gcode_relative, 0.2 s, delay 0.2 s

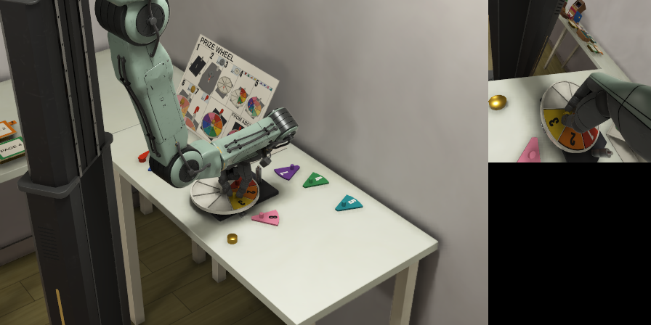R 172 347 59, 0 0 -100, -100 2 0, 1, tips 19 41 149, 22 69 151, 8 54 75, -13 51 67. Base. Camera 735 -1331 1367, -25 79 -56, 95 30 0

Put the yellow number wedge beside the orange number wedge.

G91 G1 X0.9 Y0.4 Z9.9 A0.0 B0.0 C0.0 S7.0
M100 (thumb) 0.0 -4.7 0.0
M100 (index) -1.0 5.6 -0.1
M100 (middle) 0.0 0.0 1.2
